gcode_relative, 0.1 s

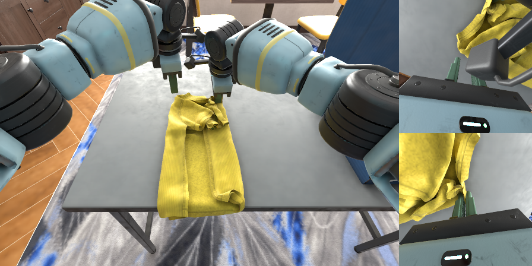R 719 -59 27, 23 0 -97, 97 7 23, 5. L 709 75 83, 16 1 -99, -97 -17 -15, 26. Base. Head 0 49. Camera 223 -1 422, 66 0 -75, 0 -100 0

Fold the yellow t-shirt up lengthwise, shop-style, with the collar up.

T1 G91 G1 X0.0 Y0.0 Z0.0 A0.0 B0.0 C0.0 S2.6
T2 G91 G1 X-11.9 Y1.5 Z2.8 A-0.3 B0.8 C3.2 S25.4
